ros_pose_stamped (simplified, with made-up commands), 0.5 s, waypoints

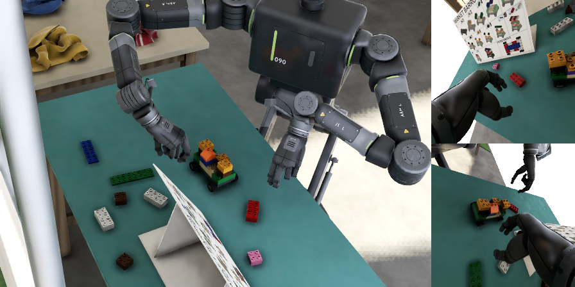R 423 -217 106, 0 0 -100, -20 98 0, 45, tips 15 17 125, 24 77 125, 6 76 125, -10 40 66, -22 39 60. L 343 82 102, 0 0 -100, -100 0 0, 45, tips 15 -17 124, 24 -77 126, 6 -76 126, -10 -40 66, -22 -40 59. Base. Camera 1529 339 1341, -68 -26 -69, -43 90 8
right_pose: {position: {x: 0.4226, y: -0.2172, z: 0.1058}, orientation: {x: 0.103, y: -0.995, z: 0.000, w: 0.002}}
right_gripper: {position: 0.0446}
right_thumb: {thumb_x: 0.0146, thumb_y: 0.0169, thumb_z: 0.1246}
right_index: {index_x: 0.0239, index_y: 0.0766, index_z: 0.1251}
right_middle: {middle_x: 0.0060, middle_y: 0.0764, middle_z: 0.1255}
right_ring: {ring_x: -0.0101, ring_y: 0.0402, ring_z: 0.0659}
right_little: {little_x: -0.0217, little_y: 0.0392, little_z: 0.0595}
left_pose: {position: {x: 0.3425, y: 0.0820, z: 0.1023}, orientation: {x: 0.708, y: -0.706, z: 0.002, w: 0.000}}
left_gripper: {position: 0.0448}
left_thumb: {thumb_x: 0.0150, thumb_y: -0.0167, thumb_z: 0.1245}
left_index: {index_x: 0.0239, index_y: -0.0766, index_z: 0.1256}
left_middle: {middle_x: 0.0060, middle_y: -0.0764, middle_z: 0.1256}
left_ring: {ring_x: -0.0096, ring_y: -0.0401, ring_z: 0.0657}
left_little: {little_x: -0.0215, little_y: -0.0396, little_z: 0.0593}
base: {forward: 0.0000, left: 0.0000, turn_left: 0.000}

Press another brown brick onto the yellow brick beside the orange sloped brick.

right_pose: {position: {x: 0.5067, y: -0.2657, z: 0.0804}, orientation: {x: -0.228, y: -0.974, z: 0.002, w: -0.003}}
right_thumb: {thumb_x: 0.0147, thumb_y: 0.0170, thumb_z: 0.1246}
right_index: {index_x: 0.0238, index_y: 0.0766, index_z: 0.1258}
right_middle: {middle_x: 0.0060, middle_y: 0.0765, middle_z: 0.1255}
right_ring: {ring_x: -0.0102, ring_y: 0.0402, ring_z: 0.0660}
right_little: {little_x: -0.0214, little_y: 0.0393, little_z: 0.0596}
left_pose: {position: {x: 0.3425, y: 0.0820, z: 0.1022}, orientation: {x: 0.708, y: -0.706, z: 0.002, w: 0.000}}
left_gripper: {position: 0.0447}
left_thumb: {thumb_x: 0.0151, thumb_y: -0.0166, thumb_z: 0.1245}
left_index: {index_x: 0.0238, index_y: -0.0767, index_z: 0.1256}
left_middle: {middle_x: 0.0060, middle_y: -0.0769, middle_z: 0.1255}
left_ring: {ring_x: -0.0096, ring_y: -0.0398, ring_z: 0.0651}
left_little: {little_x: -0.0213, little_y: -0.0395, little_z: 0.0586}
